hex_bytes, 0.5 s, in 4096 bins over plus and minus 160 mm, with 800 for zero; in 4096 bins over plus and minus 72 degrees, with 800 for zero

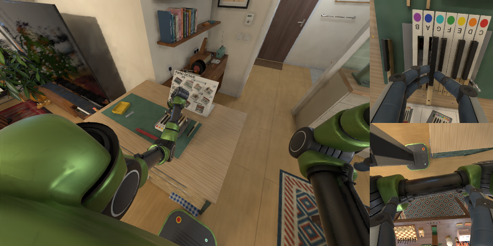R 297 216 21, 0 100 0, 50 0 87, 126, tips 0 -75 146, 12 74 147, -12 74 147. L -75 666 657, 4 100 -2, -87 4 49, 7, tips 0 13 145, 12 -11 146, -12 -11 147. Base. Head 30 48. Camera 1663, 0 75 67, 100 0 0

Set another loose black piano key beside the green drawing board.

800800800800800800000800800800800800800800800800862CC47748028027F9FFF800800800800800800800800800800800800800800
